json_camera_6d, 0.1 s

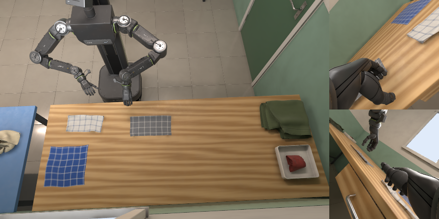R -530 -122 1570, 35 75 56, 48 37 -79, 0, tips 54 80 67, 20 68 88, 4 71 94, -11 66 89, -26 58 76. L -265 -63 1481, 0 38 92, 0 -92 38, 44, tips 13 -11 104, 18 -68 105, 3 -67 105, -10 -68 102, -23 -69 92. Base. Camera 2217, 0 -38 -92
{"right": {"position": [-0.530, -0.122, 1.570], "rotation": [0.802, -0.550, 0.231, 0.483, 0.371, -0.793], "gripper": 0.000, "thumb": [0.054, 0.080, 0.067], "index": [0.020, 0.068, 0.088], "middle": [0.004, 0.071, 0.094], "ring": [-0.011, 0.066, 0.089], "little": [-0.026, 0.058, 0.076]}, "left": {"position": [-0.265, -0.063, 1.481], "rotation": [-1.000, 0.004, -0.003, -0.005, -0.924, 0.381], "gripper": 0.044, "thumb": [0.013, -0.011, 0.104], "index": [0.018, -0.068, 0.105], "middle": [0.003, -0.067, 0.105], "ring": [-0.010, -0.068, 0.102], "little": [-0.023, -0.069, 0.092]}, "base": [0.000, 0.000, 0.000]}

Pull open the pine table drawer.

{"right": {"position": [-0.522, -0.105, 1.599], "rotation": [0.863, -0.459, 0.211, 0.376, 0.306, -0.875], "gripper": 0.000, "thumb": [0.054, 0.080, 0.067], "index": [0.020, 0.068, 0.088], "middle": [0.004, 0.071, 0.094], "ring": [-0.011, 0.066, 0.089], "little": [-0.026, 0.058, 0.076]}, "left": {"position": [-0.265, -0.063, 1.481], "rotation": [-1.000, 0.004, -0.002, -0.005, -0.924, 0.382], "gripper": 0.044, "thumb": [0.013, -0.011, 0.104], "index": [0.018, -0.068, 0.105], "middle": [0.003, -0.067, 0.105], "ring": [-0.010, -0.068, 0.102], "little": [-0.023, -0.069, 0.092]}, "base": [0.000, 0.000, 0.000]}
